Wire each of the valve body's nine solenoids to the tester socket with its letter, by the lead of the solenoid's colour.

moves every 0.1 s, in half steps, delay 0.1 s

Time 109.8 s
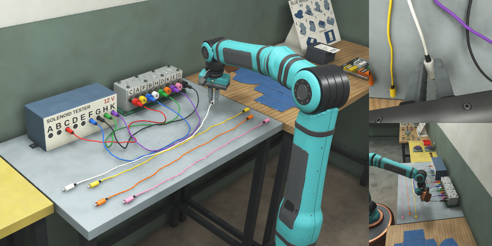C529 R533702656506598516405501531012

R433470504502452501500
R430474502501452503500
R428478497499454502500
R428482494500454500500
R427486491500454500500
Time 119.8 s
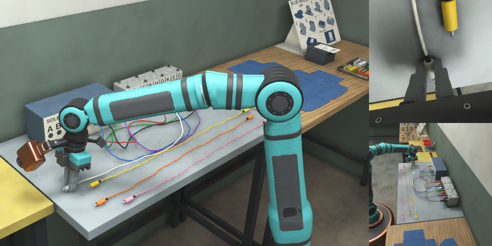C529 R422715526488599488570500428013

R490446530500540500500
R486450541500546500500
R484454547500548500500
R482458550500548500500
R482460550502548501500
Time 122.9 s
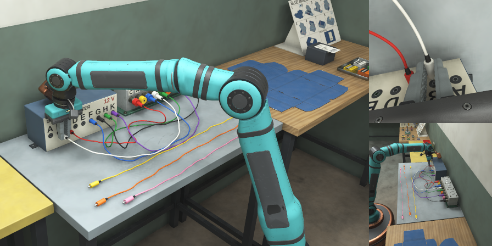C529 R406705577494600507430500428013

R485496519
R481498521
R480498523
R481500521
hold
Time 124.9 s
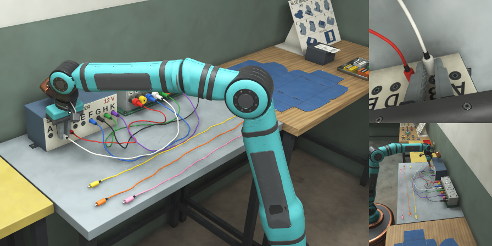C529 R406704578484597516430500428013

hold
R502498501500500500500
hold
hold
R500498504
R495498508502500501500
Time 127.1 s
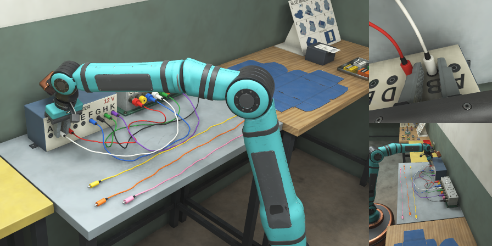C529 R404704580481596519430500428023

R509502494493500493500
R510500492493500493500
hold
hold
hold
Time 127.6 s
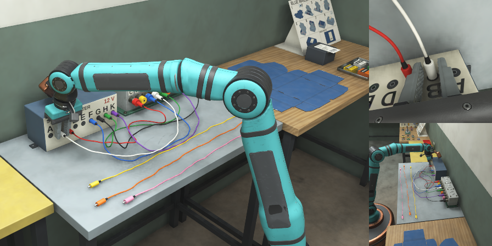C529 R405705579485598515430500428023

hold
R503498499500500500477
hold
hold
hold
hold
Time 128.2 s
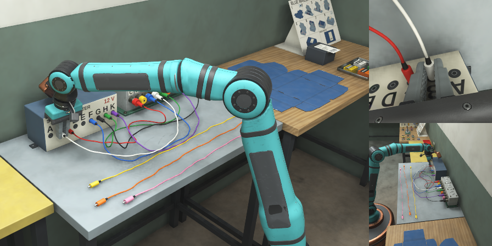C529 R405705579485598515430500428013

hold
R501498503
R498498506
R495498508
R491498511
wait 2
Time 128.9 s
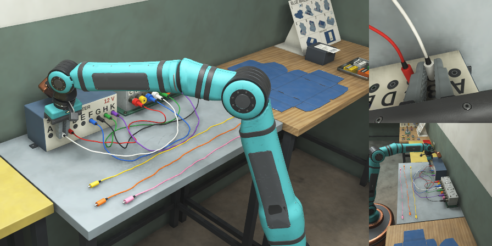C529 R405705579486598514430500429013

hold
R498498503
R504498498
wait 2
R506498499
hold
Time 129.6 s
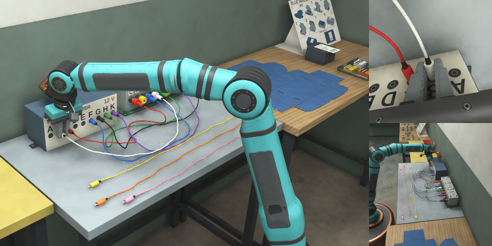C529 R405705579485598515430500428013

hold
R504498500500500500510
hold
R503496499
hold
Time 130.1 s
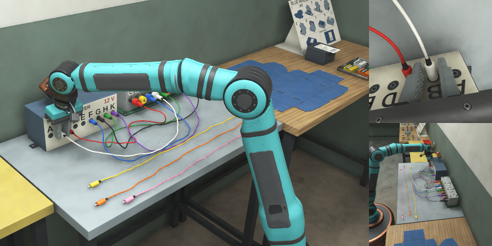C529 R405705579485598515430500428023

R503494499
R511474498500504500500
R525454497500510500500
R559444512500518500500
R592448531498526499500
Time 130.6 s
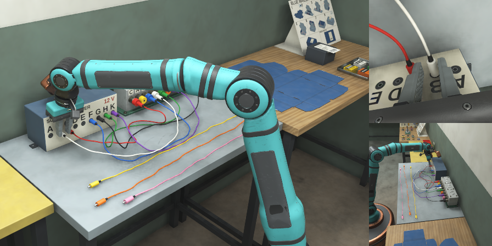C529 R407701579485598515428500431023

R617462552498530499500
R625476561497534501500
R629490566500534500500
R629496566500534500500
R630498567500534500500
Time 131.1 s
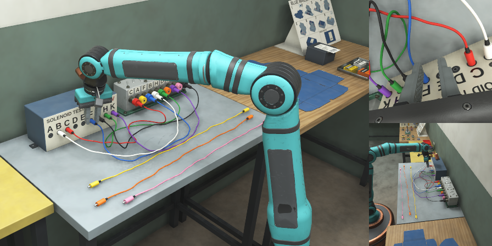C529 R431695590489598517414499449023

R630498567498534499500
R629498569498534499500
R627496568501532498500
R627496568501532498500
R629498566501534498500
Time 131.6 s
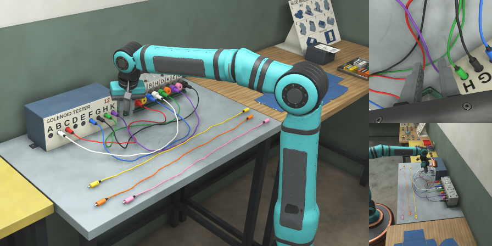C529 R457695605493598518404499471023

R630498567499534497500
R630498567499534497500
R629498566501534498500
R627498568500534500500
R627496568500534500500
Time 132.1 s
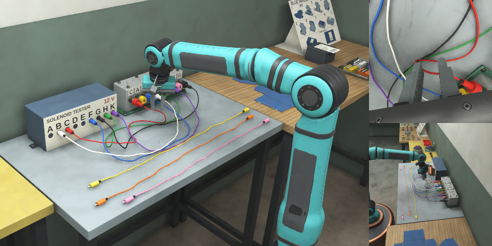C529 R484695619498598519400499496023

R629498569499534497500
R629496566501534498500
R629498566501534498500
R629498566501534498500
R629498569499534497500
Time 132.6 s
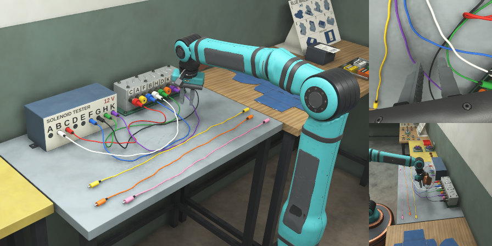C529 R513695635503598518403499523023

R629500569499532497500
R629506569501532498500
R629512566501534498500
R627520565501534498500
R625528564501534498500
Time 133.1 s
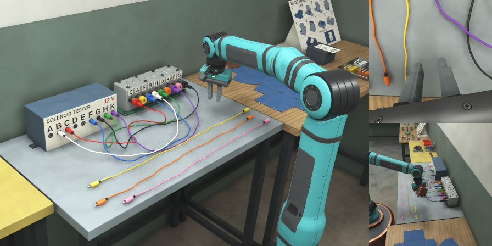C529 R538697648507598516410499544023

R622536565499534497500
R622542562498534499500
R615546558498532499500
R599542550501526498500
R576534537501520498500
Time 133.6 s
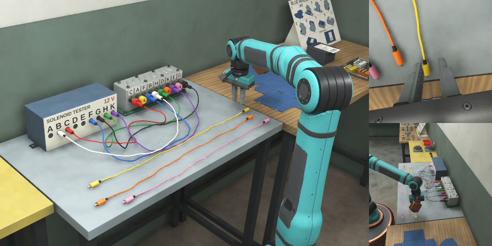C529 R564706663511599512424500565023

R547518523501512498500
hold
R508500503501502498500
hold
hold
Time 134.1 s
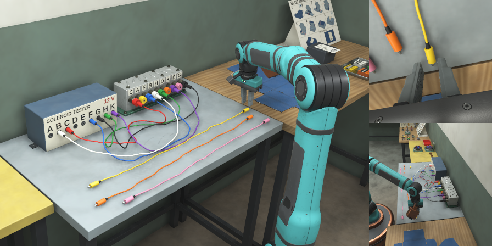C529 R570709666512599512428500569023

hold
hold
R499498497
R498498496
hold
R499498494
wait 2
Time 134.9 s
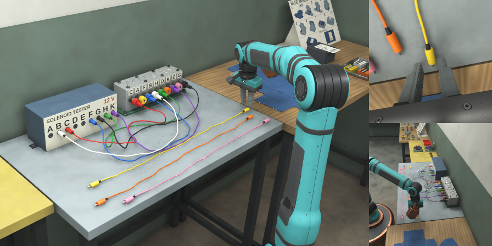C529 R570709666512598512428500569023

hold
R500510500
R500524500500502500500
R500536500
R499536497
R499528497
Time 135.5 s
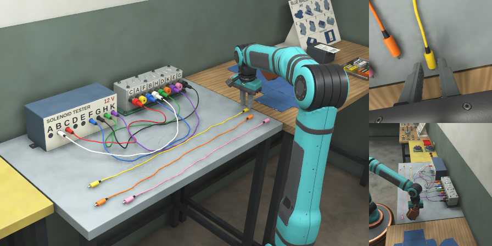C529 R570713666512599512429500570023

R500518496
R501508498
hold
R501498498
R501498498502500501478
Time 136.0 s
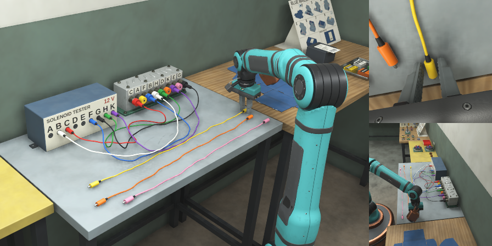C529 R570717666512599512429500570023

hold
hold
R499496497
hold
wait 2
R494476498500492500500
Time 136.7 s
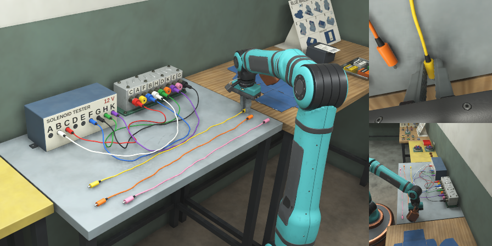C529 R570717666512598513429500570012

R482454502500484500500
R454436508500470500500
R428432513500462500500
R406436516500454500500
R397442516500452500500
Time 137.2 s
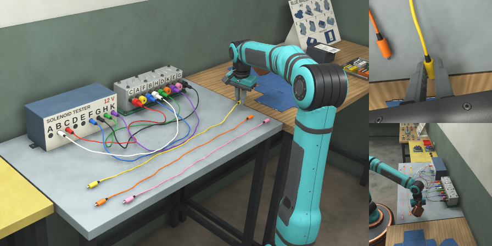C529 R562707667510598514418500557012

R394450510500450500500
R389458502499450502500
R386466488501450503500
R385472478501452503500
R386478467501452503500
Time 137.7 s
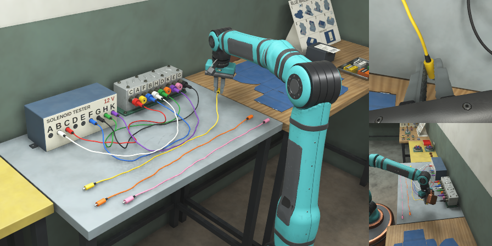C529 R538698668505599517403501523012

R390486457499450502500
R389492450499450502500
R393494445501450503500
R392496442501452503500
R393496441502452501500
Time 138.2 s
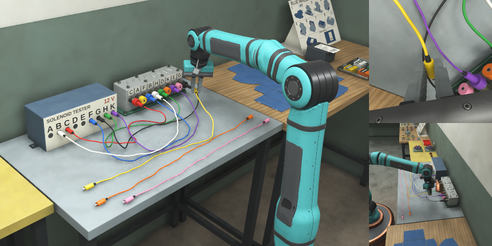C529 R515696659498599517401500487012

R393498441500450500500
R392498442499450502500
R394500443499450502500
R392504447499452502500
R394516453499452502500
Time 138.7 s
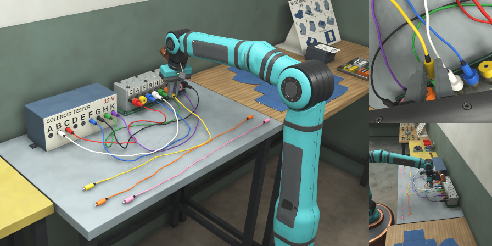C529 R492696648492599516412501453012

R397528464499454502500
R418538483499462502500
R443540499499472502500
R472530506499484502500
hold
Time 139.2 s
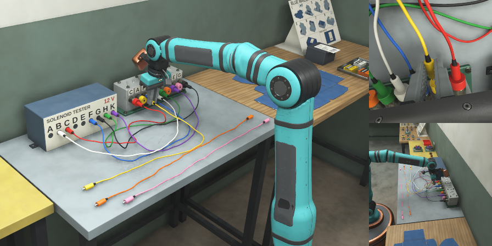C529 R474703643488599512429500430012

hold
hold
R498498503
R492500509
R488500511
R487498513
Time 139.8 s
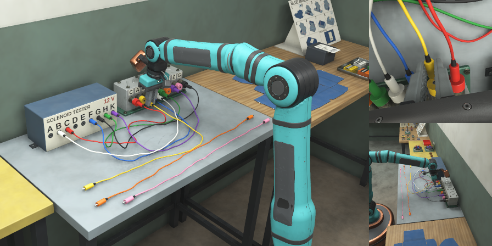C529 R473704644488599512430500428012

R487496513502500501500
R487498513
R487496513
R487496513
hold
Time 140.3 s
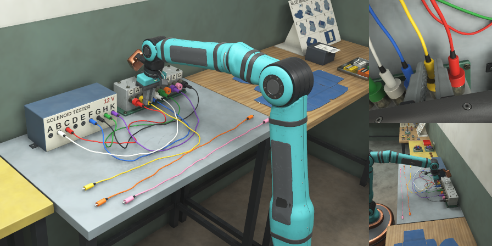C529 R471704646488599511430500428012

hold
hold
R496498502503500502500
R502498497
hold
hold
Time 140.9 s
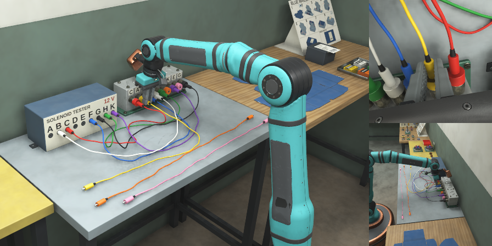C529 R470704647488599511430500428012

R502496497
hold
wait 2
R502496497500500500510
hold
hold
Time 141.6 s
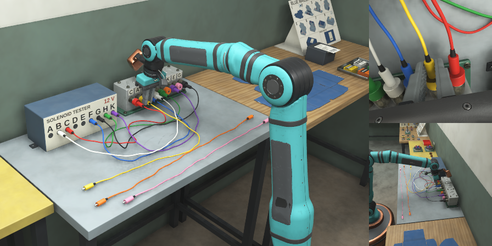C529 R471704647488598512430500428022

hold
R500494496
R503476488500494500500
R506458473500486500500
R497448438500474500500
R485452405500462500500
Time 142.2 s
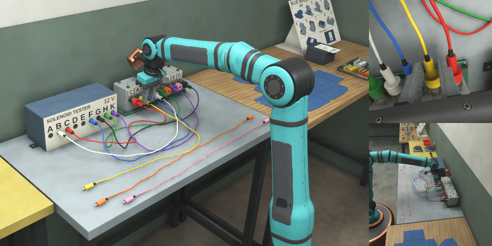C529 R471702645487599512432500426022

R470466381500456500500
R463480369500452500500
R458492366500450500500
R456496362499450502500
R455498364499450502500
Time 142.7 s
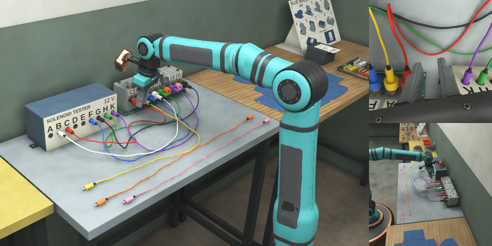C529 R466695622485599508458501409022

R455498364499450502500
R455498364499450502500
R455500364497450501500
R456500365498450499500
R456500365498450499500
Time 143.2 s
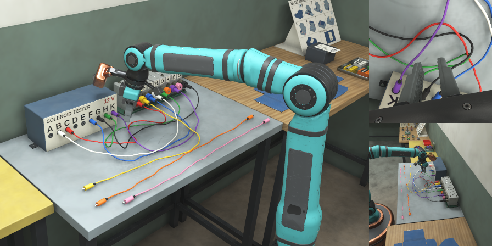C529 R456695593483598502493501400022

R458502363499450502500
R458508363499450502500
R458514363497452501500
R458522366497452501500
R459530369497450501500
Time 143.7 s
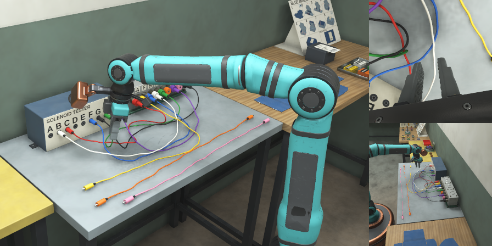C529 R447696565484599496530501404022

R460538370497450501500
R461544372500450500500
R464546379500454500500
R471542398497460501500
R477534421497470501500
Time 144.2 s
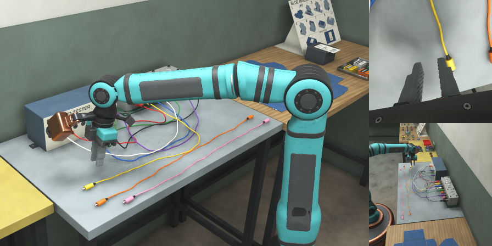C529 R438705536487599490564501423022

R485520453497482501500
R494508477
hold
hold
hold
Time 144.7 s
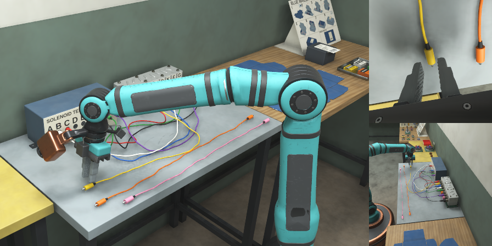C529 R436709527488599488572500430022

hold
hold
R503496502
R505496503
hold
R503498502500498500500
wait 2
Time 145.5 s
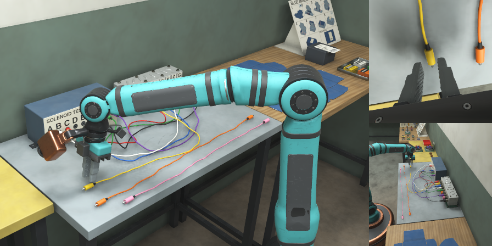C529 R436709528488599488572500430022

hold
R503510499500502500500
R503524499500504500500
R503536499
R502536501
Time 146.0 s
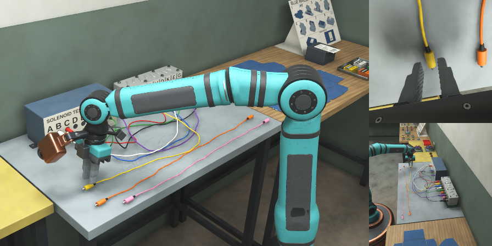C529 R436712528488599488571500430022

R502528501
R502518501
R503508499
hold
R503500499
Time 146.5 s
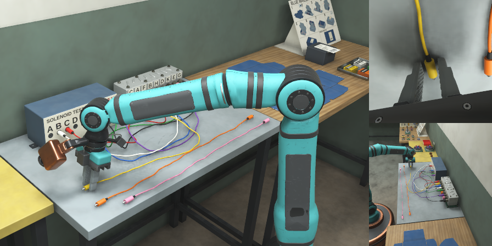C529 R436717528488599488571500429022

R502498501499502502478
hold
hold
R504498500500500500500
hold
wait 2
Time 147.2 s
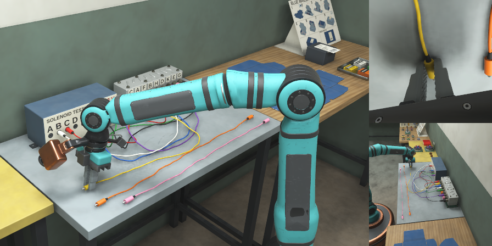C529 R436717528488598488570500429012

R501480503500508500500
R496460507500518500500
R487446516500532500500
R481444526500540500500
R474450533500544500500
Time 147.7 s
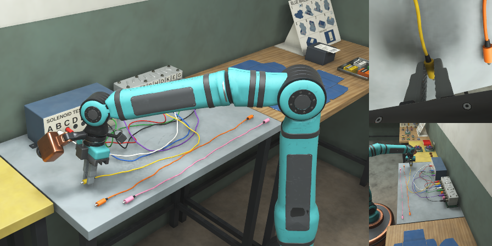C529 R435711529486598489562500421012

R471454538502546501500
R467458540502548501500
R467460543502548501500
R466462545500548500500
R465466547500548500500
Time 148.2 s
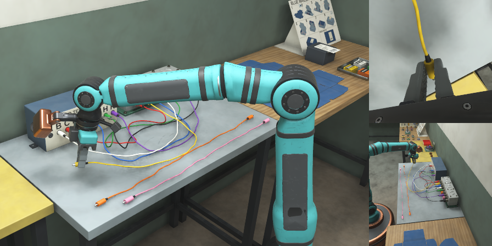C529 R428702537484599495531500405012

R464470548502546501500
R465476551502546501500
R466478552502546501500
R465482554502548501500
R465488554500548500500
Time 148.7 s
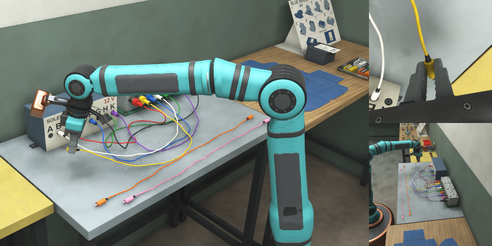C529 R419697549483599501493500400012

R464492555500548500500
R464496555500548500500
R464500555502548501500
R465502554502546501500
R465508554502546501500
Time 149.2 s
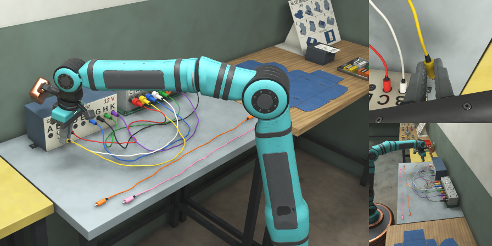C529 R411697560484598507459500409012

R466516552500546500500
R467526548500546500500
R472532539500540500500
R477534528502532501500
R486522517502520501500
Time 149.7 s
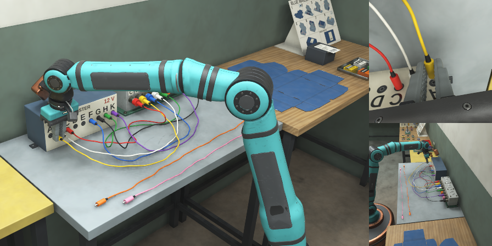C529 R404702569487599511435500424012

hold
R501502503
R502498501
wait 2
R497496505
R492496509
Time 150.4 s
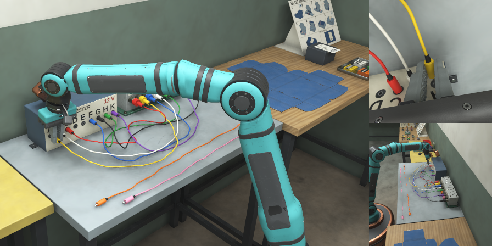C529 R402704570488598513430500429012

R489498514
R489498514
R489498514
R487496516
R487496516
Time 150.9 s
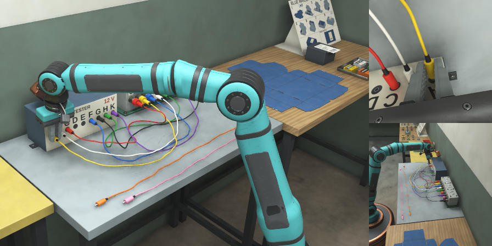C529 R400704572488599512430500429012

R487496516
R490496512
hold
hold
R498496503
R503496499
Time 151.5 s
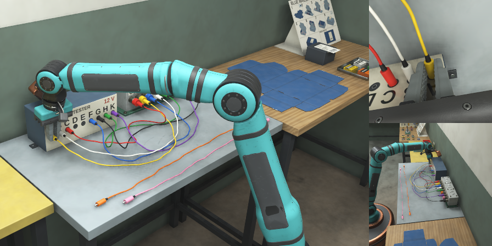C529 R399704573489599512430501429012

R504496498
hold
hold
R504496500499500502510
hold
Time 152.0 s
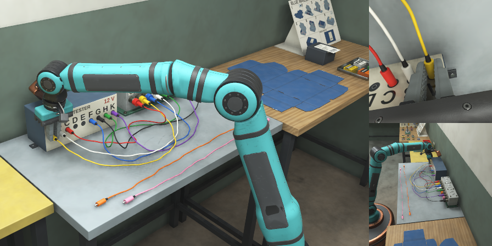C529 R399704573488598512430500429013

hold
hold
R503494499500498500500
R509478494500492500500
R518460483500484500500
R532452466502472501500
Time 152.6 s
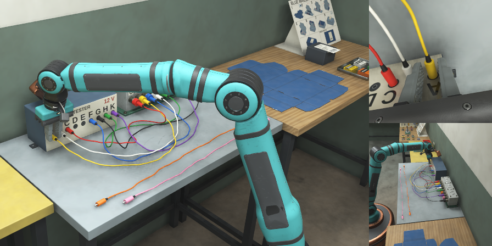C529 R400703573487599511432500427022

R541456451502462501500
R549468439500454500500
R552478434500452500500
R554486430500452500500
R554490430500452500500
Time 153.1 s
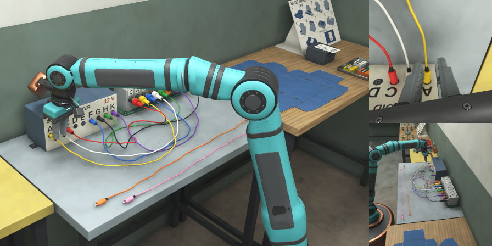C529 R407696563485598509453500412022

R556494429500452500500
R556496429498452499500
R556498429498454499500
R556498429497454501500
R553502429499454502500
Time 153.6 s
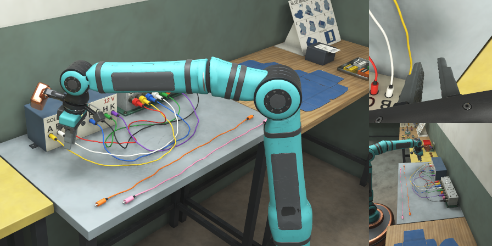C529 R419695548483598503486501401022

R554504430500452500500
R554508430500452500500
R554512430498452499500
R553516432498454499500
R553522432498452499500
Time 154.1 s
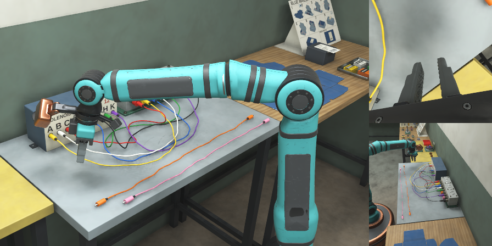C529 R430697533483598497521501402022

R552524434498452499500
R552528434500452500500
R551532435500454500500
R550536437499454502500
R546536444497458501500
